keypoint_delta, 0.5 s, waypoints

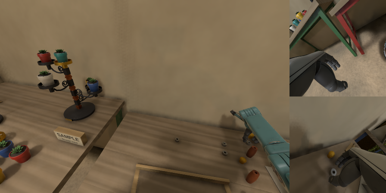R 590 550 447, 0 100 0, 100 0 6, 40, tips 15 19 125, 21 74 125, 4 74 125. L -389 718 -258, 0 100 0, 27 0 -96, 49, tips 15 -15 124, 21 -79 126, 4 -79 125. Base. Head -15 31. Camera 1200, 0 51 86, 100 0 0

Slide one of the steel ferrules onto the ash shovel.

R500517500504501501495501500t500502500i500498500m500499500 L500500500500500500500500500t500501500i500500500m500500500 B499500500 E500500
